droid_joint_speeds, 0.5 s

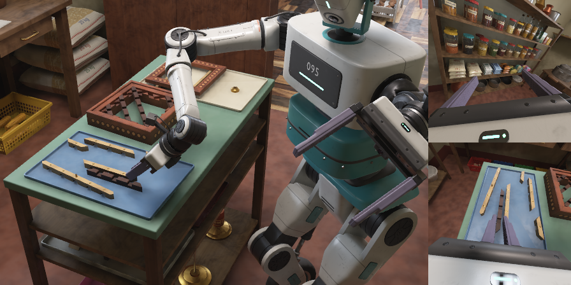R joints 85 22 -106 96 -130 100 128, 546 -208 61, 43 -53 -73, -78 -62 0, 18. L joints 15 64 46 138 66 -93 -124, 424 424 440, 95 8 -29, 20 -88 44, 128. Torso joints 305. Base. Camera 885 931 967, -38 -73 -57, -89 45 1

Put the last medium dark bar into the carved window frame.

[-0.10, -0.02, -0.05, -0.06, -0.09, -0.08, 0.03, 0.81, 0.00, 0.00, 0.00, 0.00, 0.00, 0.00, 0.00, 0.00, 0.000, 0.000, 0.000, 0.000]
